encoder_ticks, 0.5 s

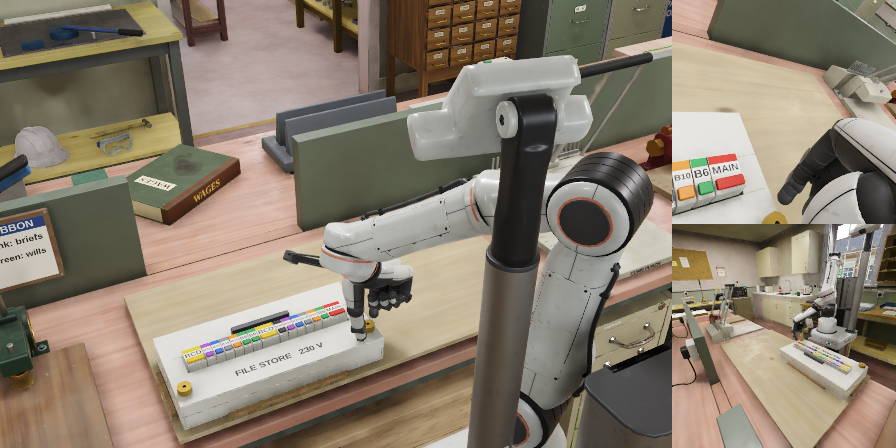R joints -28 -15 140 -63 66 86, 433 57 106, 1 0 -100, 65 -76 1, 28, tips 22 32 177, 22 101 178, 9 62 105, -14 57 94, -30 55 84. Torso joints 424. Base. Camera -524 566 1009, 77 -36 -53, -44 -90 -3
1727,1872,3639,1326,2794,3028,28,22,32,177,22,101,178,9,62,105,-14,57,94,-30,55,84,424,0,0,2048

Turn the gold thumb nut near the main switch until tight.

1726,1874,3639,1326,2793,3032,17,21,39,177,21,94,178,9,62,105,-14,57,93,-30,55,85,424,0,0,2048
